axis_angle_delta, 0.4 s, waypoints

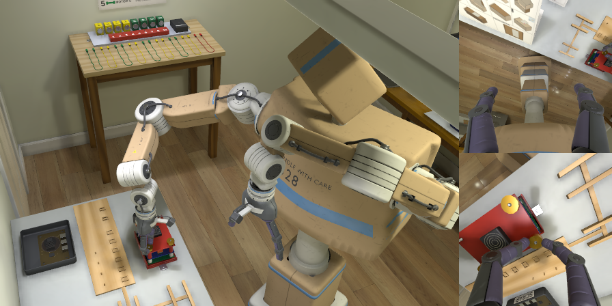R 315 -400 915, 0 0 -100, 84 54 0, 19, tips 0 -18 145, 0 18 146. L 284 -21 1233, 0 0 -100, 0 -100 0, 126, tips 0 75 146, 0 -74 147. Base. Camera 915 409 2095, -60 -50 -62, -67 74 5

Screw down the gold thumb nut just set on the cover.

right position: -0.1 0.0 -0.1; rotation: 0.00 0.00 -1.00 50.2; gripper: 0.4; thumb: 0.0 1.0 -0.4; index: 0.0 -1.6 -0.6
left position: 0.0 0.0 0.0; rotation: -0.40 -0.92 0.05 0.1
base: 0.0 0.0 0.0
